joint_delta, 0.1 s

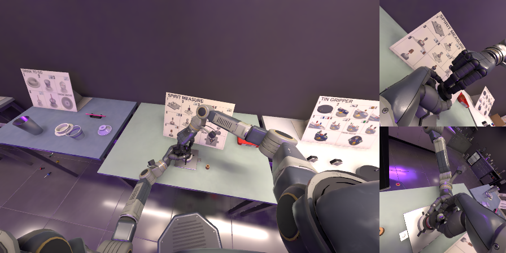R joints 29 61 -83 70 96 -75 -77, 464 -47 123, 0 -1 -100, -35 94 -1, 20, tips 14 27 124, 24 62 125, 6 62 125, -10 43 56, -22 42 51. L joints 25 4 -38 62 119 -47 -36, 464 -45 96, -1 -100 0, -100 1 -1, 28, tips 15 -17 124, 15 -75 125, 7 -45 62, -10 -43 56, -22 -42 50. Torso joints 723. Base. Head -9 50. Camera 109 -12 730, 64 -10 -76, -15 -99 0

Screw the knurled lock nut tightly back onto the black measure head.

R600456461637361637797486t503516495i498491497m500492497r500500500l500500500 L500500500500500501501485t501482497i501517497m500501501r500500500l500500500 B500500500 E500500
